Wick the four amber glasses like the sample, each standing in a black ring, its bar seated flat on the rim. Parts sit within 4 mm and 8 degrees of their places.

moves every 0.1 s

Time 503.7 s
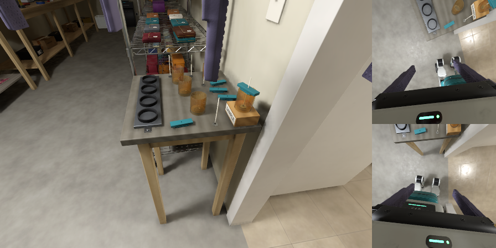C541 R522514284500600500600500492128e585469249 L458511314500600500600500492128e414468258 E505541

hold
B500500502
B500500505
B500500511
B500500517
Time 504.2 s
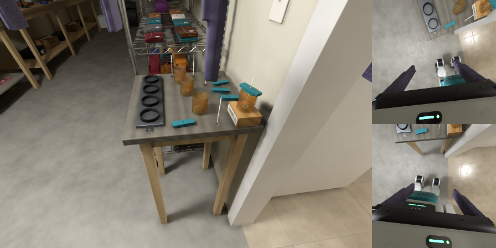C541 R522514284500600500600500492128e585469249 L458511314500600500600500492128e414468258 E505541

B500500522
B500500527
B500500533
L499500500 B500500538
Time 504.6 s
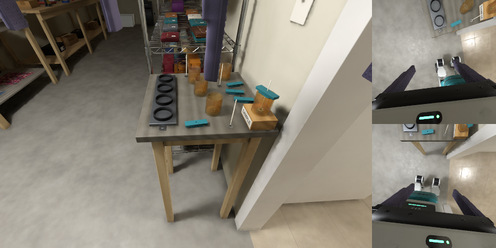C541 R522514284500600500600500492128e585469249 L458511314500600500600500492128e414468258 E505541

R499500500 B500500542
B500500547
B500500552
B500500556
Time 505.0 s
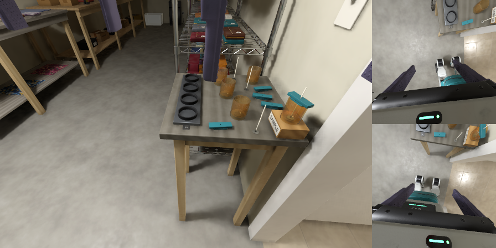C541 R522514284500600500600500492128e585468249 L458511314500600500600500492128e414468258 E505541

B500500560
B500500564
L499500499 B500500567
B500500570
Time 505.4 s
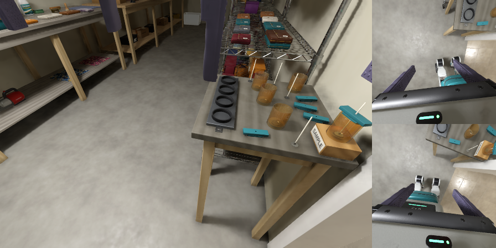C541 R522514284500600500600500492128e585468249 L458511314500600500600500492128e414468258 E505541

B500500573
B500500576
B500500578
B500500580
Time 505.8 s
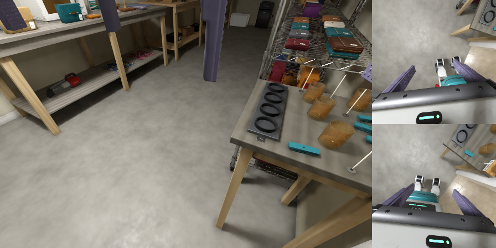C541 R522514284500600500600500492128e585468249 L458511314500600500600500492128e413468258 E505541

B500500581
B500500582
B500500583
B500500584
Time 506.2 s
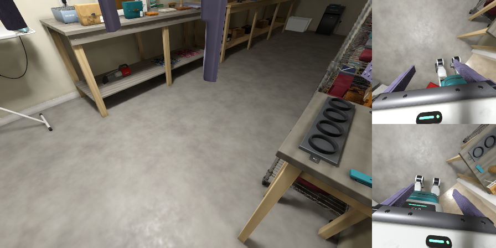C541 R522514284500600500600500492128e585468249 L458511314500600500600500492128e413468258 E505541

B500500584
B500500584
B500500583
B500500582
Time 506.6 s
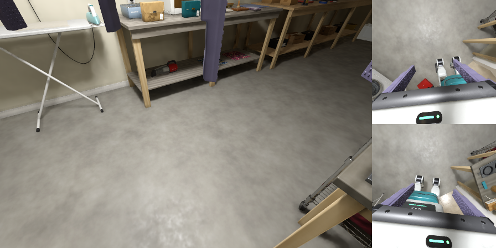C541 R522514284500600500600500492128e585468249 L458511314500600500600500492128e413468258 E505541

B500500580
B500500579
B500500577
B500500574
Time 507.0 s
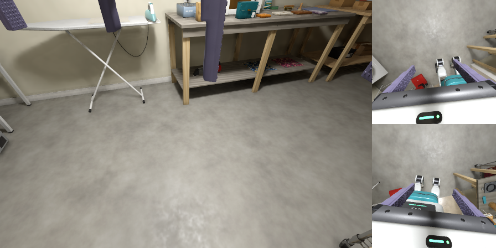C541 R522514284500600500600500492128e585468249 L458511314500600500600500492128e413468258 E505541

B500500571
R500500500 B500500569
B500500566
B500500562
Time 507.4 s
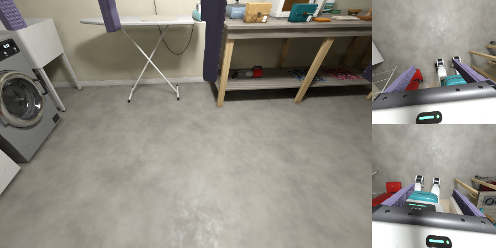C541 R522514284500600500600500492128e585468249 L458511314500600500600500492128e414468258 E505541

B500500557
B500500553
L501500500 B500500549
B500500545
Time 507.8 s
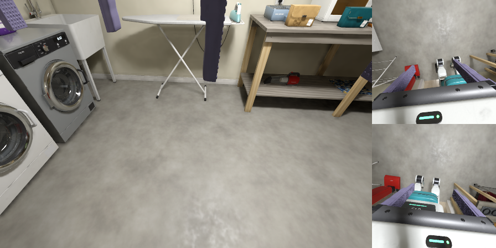C541 R522514284500600500600500492128e585468249 L458511314500600500600500492128e414468258 E505541

B500500540
B500500535
B500500529
B500500524
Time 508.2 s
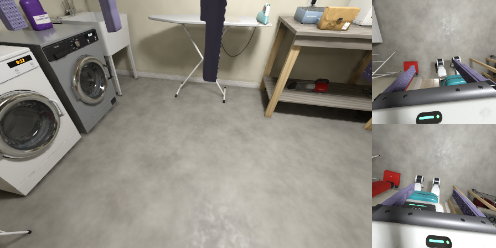C541 R522514284500600500600500492128e585468249 L458511314500600500600500492128e414468258 E505541

R501500500 B500500519
L501500501 B500500514
B500500508
hold
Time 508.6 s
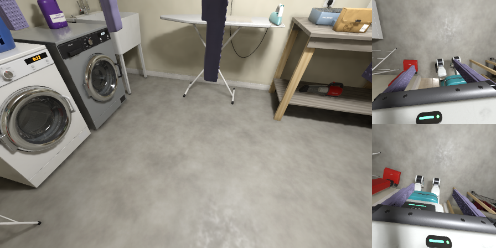C541 R522514284500600500600500492128e585469249 L458511314500600500600500492128e414468258 E505541

B503500497
B507500491
B511500484
B516500478
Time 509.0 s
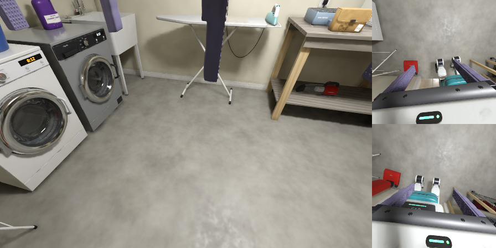C541 R522514284500600500600500492128e585469249 L458511314500600500600500492128e414468258 E505541

R501500500 B521499472
B525499467
L501500501 B528499461
B532499455
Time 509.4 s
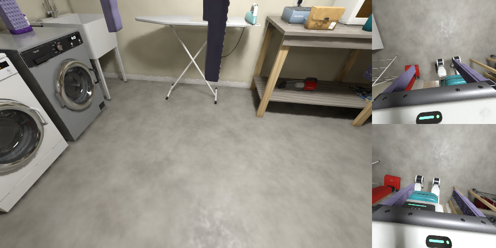C541 R522514284500600500600500492128e586469249 L458511314500600500600500492128e415468261 E505541

B536498450
L501501501 B540498446
B543498441
B546498437
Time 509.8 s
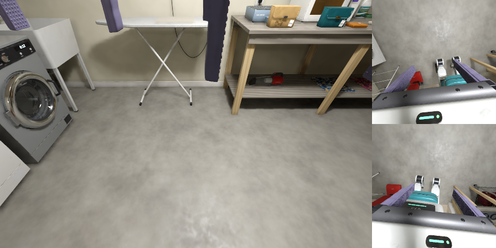C541 R522514284500600500600500492128e585469249 L458511314500600500600500492128e414468258 E505541

L501500500 B549497433
R501500500 B551496429
B553496426
B556496424
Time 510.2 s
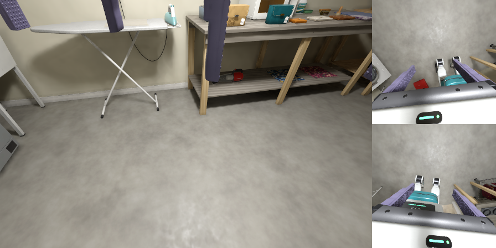C541 R522514284500600500600500492128e585469249 L458511314500600500600500492128e414468259 E505541

B558496422
B558496420
B559495418
B560495417
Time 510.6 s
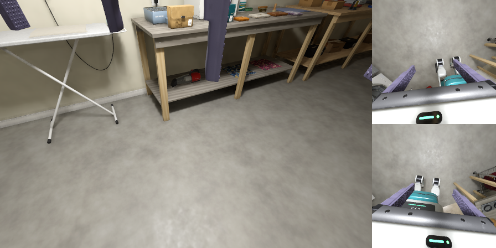C541 R522514283500600500600500492128e585469249 L458511314500600500600500492128e415468259 E505541

B560495417
B560496417
B560496417
B560496418
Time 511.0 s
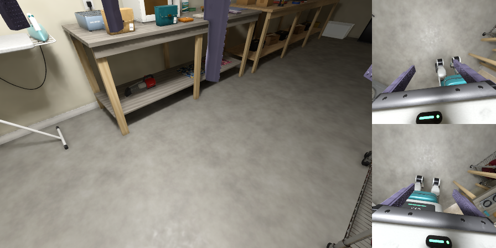C541 R522514283500600500600500492128e587469249 L458511314500600500600500492128e416468265 E505541

B559495420
B557495422
B555496424
B553497426
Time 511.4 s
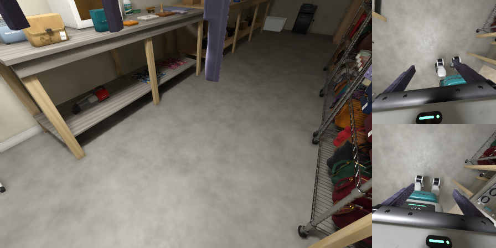C541 R522514283500600500600500492128e585469249 L458511314500600500600500492128e414468258 E505541

B551497429
B548497433
B546497437
B543498442
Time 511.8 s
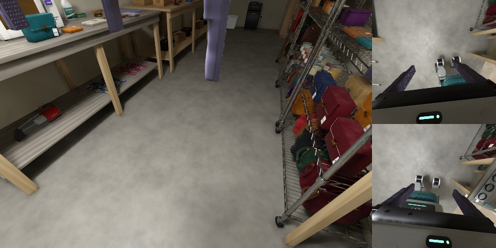C541 R522514283500600500600500492128e585469249 L458511314500600500600500492128e414468258 E505541

B539498446
B536498451
L500499499 B532499456
B528499461
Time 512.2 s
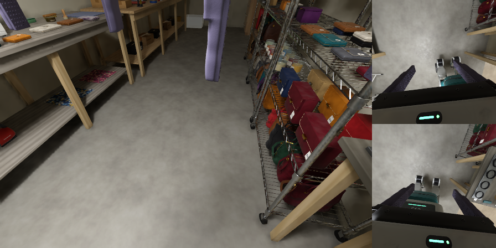C541 R522514283500600500600500492128e585469248 L458511314500600500600500492128e414468258 E505541

B524499467
B520499473
R499500500 B515500479
L499500499 B511500485
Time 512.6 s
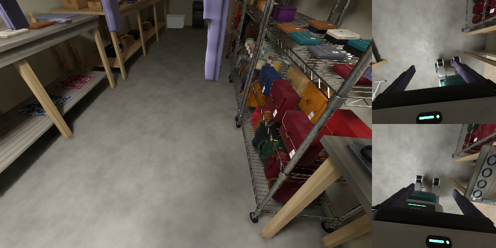C541 R522514284500600500600500492128e585469248 L458511314500600500600500492128e414468258 E505541

B507500491
hold
hold
hold
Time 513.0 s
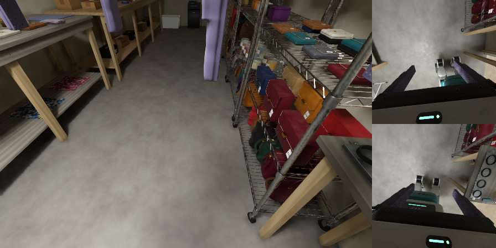C541 R522514284500600500600500492128e585469249 L458511314500600500600500492128e414468258 E505541

hold
hold
hold
hold
R500501500499500501500
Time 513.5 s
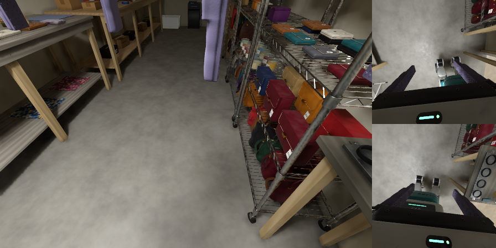C541 R522514284500600500600500492128e585469249 L458511314500600500600500492128e414468258 E505541

R500501501499500503500
R501501502498500504500e510508508
R501502502498500505500
R501503503498500507500e515513512
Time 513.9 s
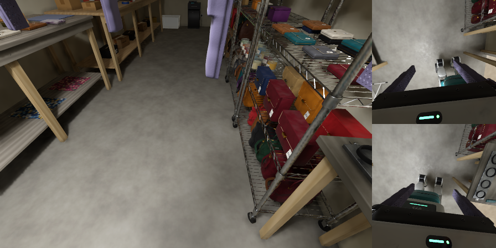C541 R522515284493600497599507492128e589471251 L458511314500600500600500492128e414468258 E505541

R502503503497500508500e518517514
R504503505496501509500e519519514
R505503506496502510500e521522514
R506503506496502511500e523525513
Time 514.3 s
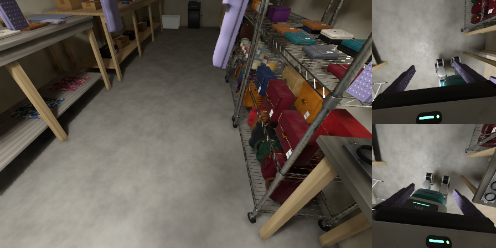C541 R524516287478597492597521489128e597480257 L458511314500600500600500492128e414468258 E505541

R508503507496503512500e525528512
R510503508496505513500e526532510
R513504510495507513500e526535508
R516505511495508513500e527537504
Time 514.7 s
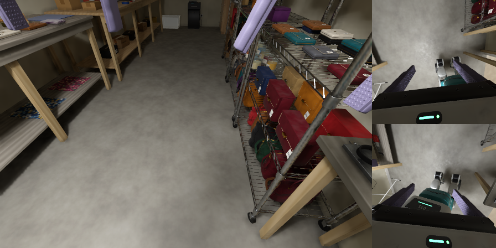C541 R529517291458590488590539479128e609494262 L458511314500600500600500492128e414468258 E505541

R519506512495509514500e528539499
R523508513495511514500e527541495
R527510514495514513500e526542491
R530511514495515512500e525541486
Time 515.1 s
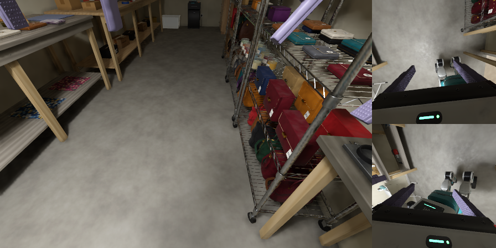C541 R538520296441580491576553463128e621512260 L458511314500600500600500492128e414468258 E505541

R533513513495517510500e523538480
R536515512495519509500e521535474
R540517511495520508500e519533470
R543518508495520506500e517527465
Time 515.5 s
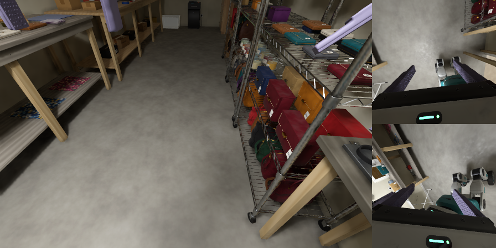C541 R557528302428569506551559437128e631528248 L458511314500600500600500492128e414468258 E505541

R544519505494521503500e515520460
R545520502494522501500e512514460
R546519499494522499500e509508458
R546518496494522497500e506502458 Le501500500
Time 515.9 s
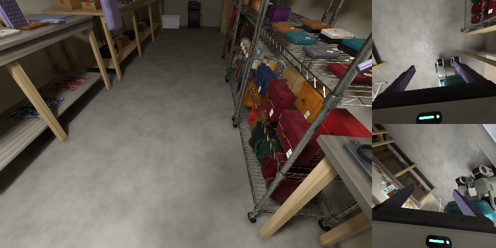C541 R577536302432569524525553419128e636534230 L458510314500600500600500492128e414468258 E505541

R545517491494521494500
R545516487493520492500
R543512483493519491500e497481461 Le500499500
R540510480492516489500e494474464
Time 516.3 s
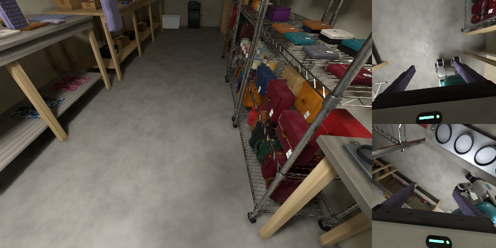C541 R596543297449579535505543410128e636531212 L458511314500600500600500492128e414468258 E505541

R538507476490515487500e491467467
R534503475490513486500e488463473
R529500476490511486500e485460479
R523497478490509486500e484461485
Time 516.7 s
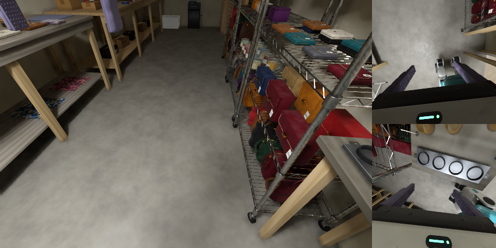C541 R611544286474592529494529404128e631514199 L458511314500600500600500492128e414468258 E505541

R518494480490507486500e483462491
R515492482490505486500e481461496
R511492485490504487500e480463500
R507491489491503488500e481466503
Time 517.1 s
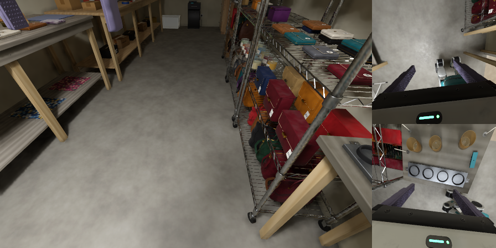C541 R617540279496599516491515402128e623497196 L458511314500600500600500492128e414468258 E505541

R504491492492502489500e482470506
R502492494492501489500e483474508
R501493496493501490500e485478509
R500494497494501492500e487481508
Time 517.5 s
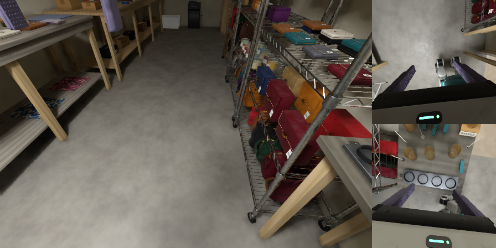C541 R618537276512599504491505401128e615486200 L458511314500600500600500492128e414468258 E505541

R499495498495500494500e488485507
R499496499496499495500
R499497500497500496500
R499498500
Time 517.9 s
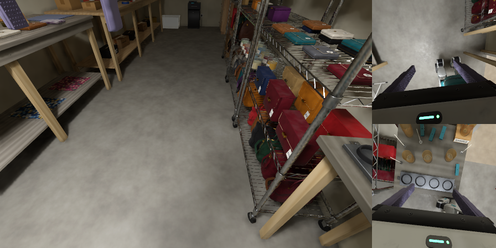C541 R617535276520598498491500400128e611480203 L458511314500600500600500492128e414468258 E505541

hold
R500500500500499500500
hold
R500500500500500500500
hold
E493499
